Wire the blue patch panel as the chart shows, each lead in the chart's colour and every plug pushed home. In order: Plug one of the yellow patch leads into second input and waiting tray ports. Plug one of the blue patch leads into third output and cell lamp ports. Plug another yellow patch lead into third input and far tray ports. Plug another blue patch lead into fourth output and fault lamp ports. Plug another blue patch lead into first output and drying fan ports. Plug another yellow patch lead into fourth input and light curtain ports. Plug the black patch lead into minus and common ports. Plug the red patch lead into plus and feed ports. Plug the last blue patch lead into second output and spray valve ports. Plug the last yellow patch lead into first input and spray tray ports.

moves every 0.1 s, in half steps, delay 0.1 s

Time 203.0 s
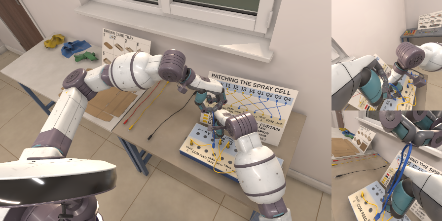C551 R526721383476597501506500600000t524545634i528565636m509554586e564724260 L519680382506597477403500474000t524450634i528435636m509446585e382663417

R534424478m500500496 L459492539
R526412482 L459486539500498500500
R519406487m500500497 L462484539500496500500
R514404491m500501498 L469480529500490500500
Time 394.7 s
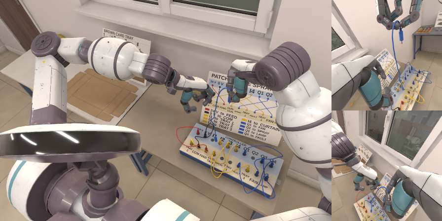C551 R533646370476597501506500600000t524545634i528565636m509555579e595674280 L508681386511597478411500455017t524468633i526416635m509445591e370625429

Li500499501
L500502500m500500501
hold
L500502500
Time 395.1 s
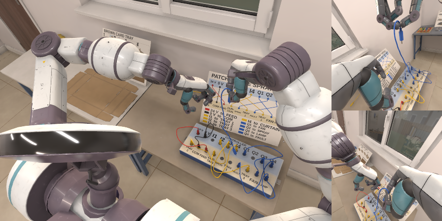C551 R533646370476597501506500600000t524545634i528565636m509555579e595674280 L508681386511597478411500455019t524469633i525414636m509446593e370626429

L500504500
L502510501
L503522502
L508536506e510508503
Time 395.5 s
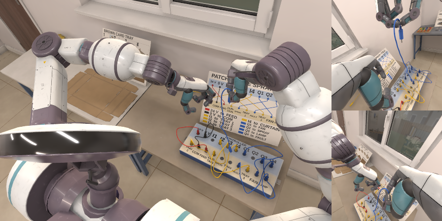C551 R533646370476597501506500600000t524545634i528565636m509555579e595674280 L509683386511597478411500455019t524469633i525414636m509446593e370626429

L513556509
L517570510
L519580509
L519584509e526542512
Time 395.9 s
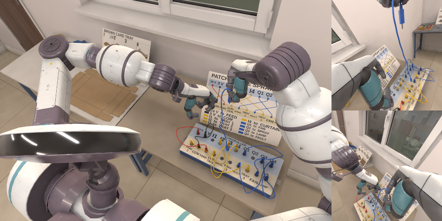C551 R533646370476597501506500600000t524545634i528565636m509555579e595674280 L512696388511597478411500455019t524470633i525414636m509446593e374631430

Re500504500 L518582503e526540509
L517578497e530542507
L516576492
L514574491
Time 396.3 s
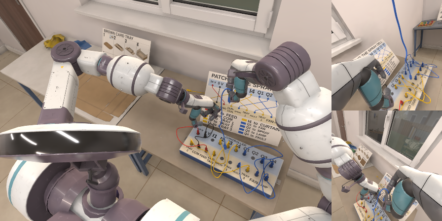C551 R533646370476597501506500600000t524545634i528565636m509555579e595674280 L516715388511597478411500455019t524470633i525414636m509446593e381643433

L514566491
L512554494e523534502
L508538496
L505524496
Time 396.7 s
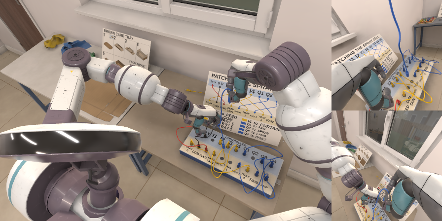C551 R533646370476597501506500600000t524545634i528565636m509555579e595675280 L518727386511597478411500455019t524470633i525414636m509446593e385651434

hold
hold
hold
hold
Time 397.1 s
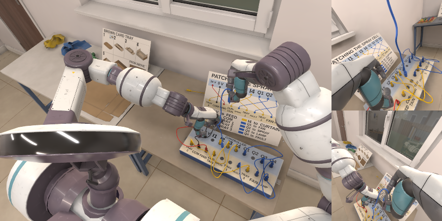C551 R533646370476597501506500600000t524545634i528565636m509555579e595675280 L519728386511597478411500455019t524470633i525414636m509446593e386652434

hold
hold
hold
hold
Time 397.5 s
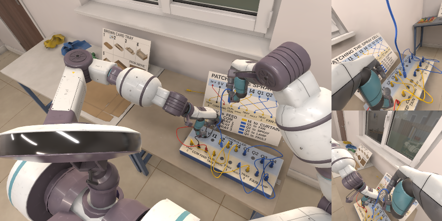C551 R533646370476597501506500600000t524545634i528565636m509555579e595675280 L519728386511597478411500455019t524470633i525414636m509446593e386652434

hold
hold
hold
hold
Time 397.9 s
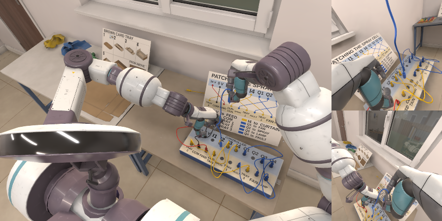C551 R533646370476597501506500600000t524545634i528565636m509555579e595675280 L519728386511597478411500455019t524470633i525414636m509446593e386652434

hold
hold
hold
hold
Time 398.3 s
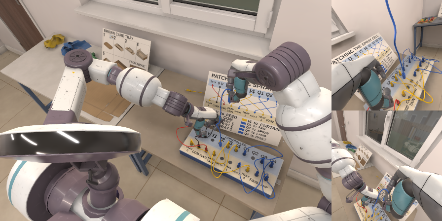C551 R533646370476597501506500600000t524545634i528565636m509555579e595675280 L519728386511597478411500455019t524470633i525414636m509446593e386652434

hold
hold
hold
hold
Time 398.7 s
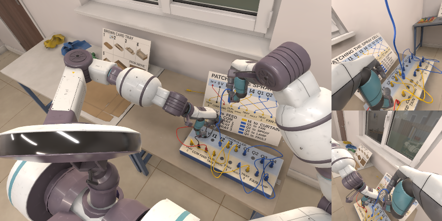C551 R533646370476597501506500600000t524545634i528565636m509555579e595675280 L519728386511597478411500455019t524470633i525414636m509446593e386652434

hold
hold
hold
hold
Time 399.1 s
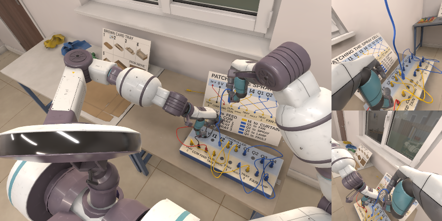C551 R533646370476597501506500600000t524545634i528565636m509555579e595675280 L519728386511597478411500455019t524470633i525414636m509446593e386652434

L506498495
L513498489
L517496483
L522496476
L524496470e540496499
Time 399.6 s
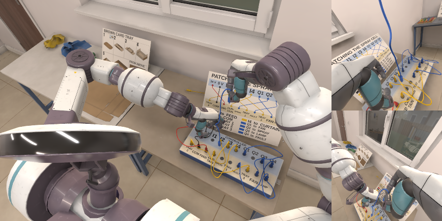C551 R533646370476597501506500600000t524545634i528565636m509555579e595675280 L521728384511597478411500455019t524470633i525414636m509446593e389652434

L521496471
L514496478
L508500486
L503500492498500499500
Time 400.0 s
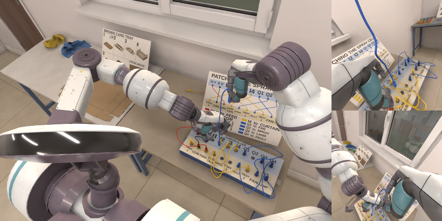C551 R533646370476597501506500600000t524545634i528565636m509555579e595675280 L525727378511597478411500455019t524470633i525414636m509446593e396652434

hold
hold
hold
L502500497t500498500i500502500
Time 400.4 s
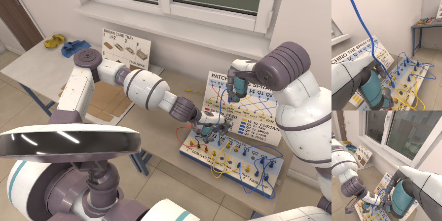C551 R533646370476597501506500600000t524545634i528565636m509555579e595675280 L526727377511597478411500455019t524470633i525414636m509446593e396652434

L503500492502500501500t500495500i500505500
L506500485i500505500
L507500480i501505500
L506500485i501505500
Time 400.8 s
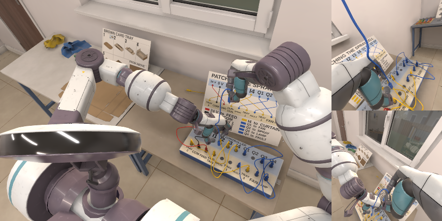C551 R533646370476597501506500600000t524545634i528565636m509555579e595675280 L527727374511597478411500455012t524465633i526419636m509446593e399653433

L505500489t500499500i501505500
Lt500498500i501505500
Lt500497500i500505500
Lt500496500i500505500
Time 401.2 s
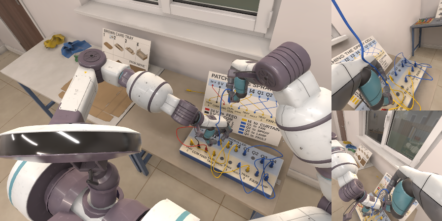C551 R533646370476597501506500600000t524545634i528565636m509555579e595675280 L527727373511597478411500455007t524463633i527425636m509446593e400653433

Lt500496500i500505500
Lt500496500i501505500
Lt500496500i501505500
Lt500496500i501504500
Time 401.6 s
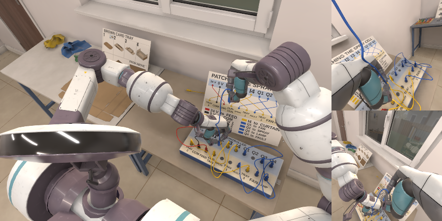C551 R533646370476597501506500600000t524545634i528565636m509555579e595675280 L527727373511597478411500455000t524458634i527431636m509446593e400653433

Lt500495499i500504499
Lt500495500i500505499
Lt500495500
Lt500498499i500502499
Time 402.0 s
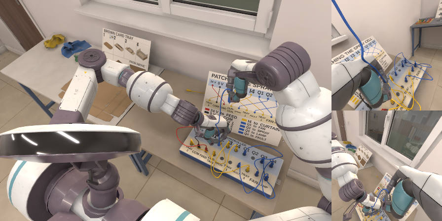C551 R533646370476597501506500600000t524545634i528565636m509555579e595675280 L527727373511597478411500455000t524455634i528435636m509446593e400653433

Lt500495497i501505497m500500497
R501500498 Lm500501496
R508506493 Lm500501496
R515512483 Li501506497m500500496
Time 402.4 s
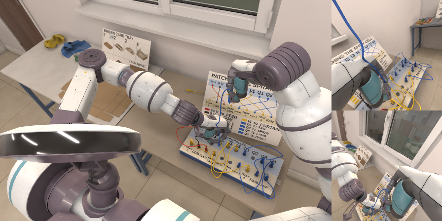C551 R533646370476597501506500600000t524545634i528565636m509555579e595675280 L527727373511597478411500455000t524455634i528435636m509446590e400653433

R529522467 Lt500494497m500500496
R541532453 Lm500500496
R552542442 Lm500500496
R560546435 L501500498500502500500m500500496
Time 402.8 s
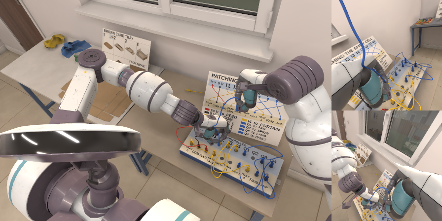C551 R540652362476597501506500600000t524545634i528565636m509555579e596678269 L527727373511597478411500455000t524455634i528435636m509446585e400653433

R560552435500498500500 L505504496502506501500m500500496
R552558442 L509510494502512501500m500499497
R542568456499496502500 L513516492500520503500m500499498e520490497
R530580470497492500500 L518522493500524503500m500498498e525488496
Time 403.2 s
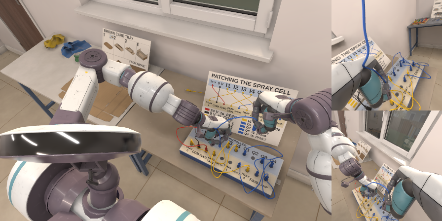C551 R552663349476597502505500600000t524545634i528565636m509555579e595682242 L529729372509597478408500461000t524455634i528435636m509445580e402653433

R516592485498490499500e481510421 L520530493500524503500e525496496
R506600495498488499500 L516538492500522503500e524508498
R501602498498488499500 L509544494502516501500e516516499
R500604500498486499500 L505548496500508500500e514522498
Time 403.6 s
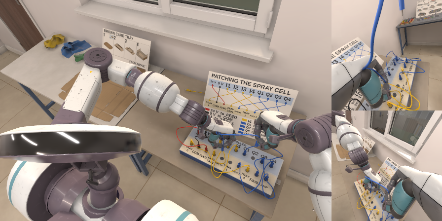C551 R555686346476597498495501600000t524545634i528565636m509555579e590687223 L532737370503598478402498478000t524455634i528435636m509444579e408653433

R499604502498486499500 L503546500e510532497
R499606502500488500500 L500544500e504532498
R499604502501488498500 L500536500500500500500
R500602500501488498500 L500524500
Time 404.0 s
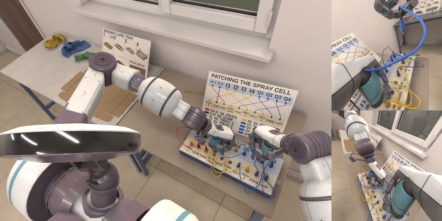C551 R555706346477597495486502599000t524545634i528565636m509555579e587691218 L532745370502598478402498480000t524455634i528435636m509444579e409658432

R500600500498490499500 L500516500
R500594500498494499500 L500510500
R500582500
R498566499501498498500 L500502500
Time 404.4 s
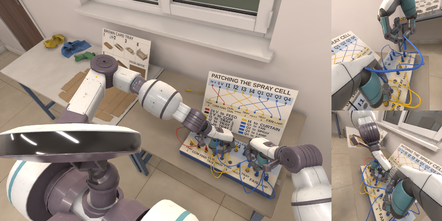C551 R555727346478597493480503598000t524545634i528565636m509555579e583698215 L533748370502598478402498480000t524455634i528435636m509444579e409661432

R498546499
R500530500
R500514500
hold
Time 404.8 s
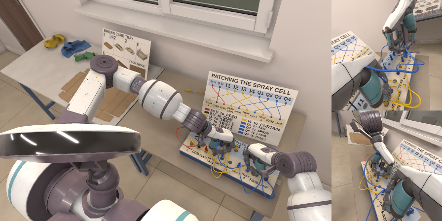C551 R555736346478597493479502598000t524545634i528565636m509555579e581702214 L533748370502598478402498480000t524455634i528435636m509444579e409661432

R500500500
hold
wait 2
L500504500
L498510499
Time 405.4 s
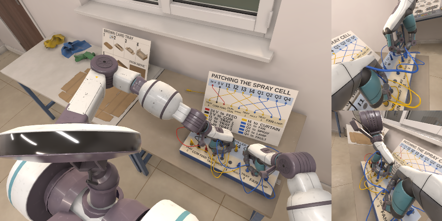C551 R555737346478597493479502598000t524545634i528565636m509555579e580702213 L533749370502598478402498480000t524455634i528435636m509444579e409661432

L498512499
L499510502
L500510503
L502514501
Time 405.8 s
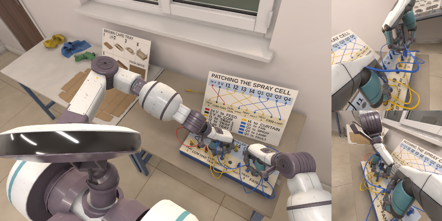C551 R555737346478597493479502598000t524545634i528565636m509555579e580702213 L532751370502598478402498480000t524455634i528435636m509444579e409663432

L502516501498500503500
L502514501496500505500
L502512501
L502510501
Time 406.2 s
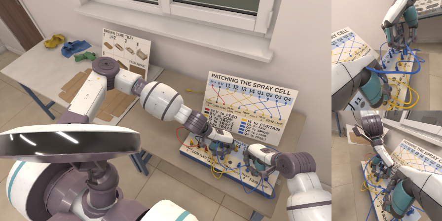C551 R555737346478597493479502598000t524545634i528565636m509555579e580702213 L533753370500597477402495479000t524455634i528435636m509444579e410664432

hold
hold
hold
L501510498510502503500
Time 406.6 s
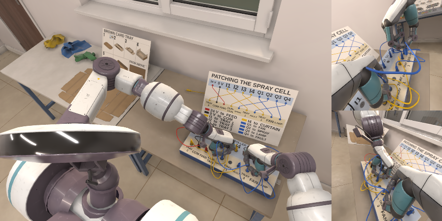C551 R555737346478597493479502598000t524545634i528565636m509555579e580702213 L533753370500597477402495479000t524455634i528435636m509444578e411664432

L502514497521502505500e534492495
L501520496522502506500e540494492
L500526497521500505500e536504492
L498532499515500503500
